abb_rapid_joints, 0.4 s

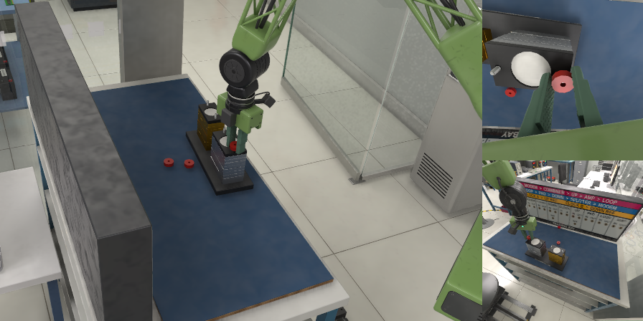R joints -3 44 119 0 16 106, 751 31 133, 0 0 -100, -98 22 0, 24. Torso joints 813. Base. Camera 181 993 973, 39 -68 -62, -83 -56 9
MoveAbsJ [-2.6,44.5,119.1,-0.5,16.2,105.8], vmax, fine, tool0;
g_MoveTo 24.1;
Set_torso [812.8];
Set_base [0.0,0.0,0.0];

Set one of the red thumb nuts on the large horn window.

MoveAbsJ [-2.7,44.5,118.9,-0.6,16.5,143.6], vmax, fine, tool0;
g_MoveTo 0.1;
Set_base [0.1,-0.1,0.0];
